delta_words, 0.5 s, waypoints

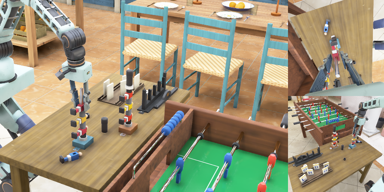R -216 742 1431, 6 99 13, -90 -1 44, 35. Base. Camera 931, 2 44 90, 100 -4 0

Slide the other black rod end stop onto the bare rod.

R left 42 up 38 near 33 tipaway 2 tipright 1 open 12 B500500500
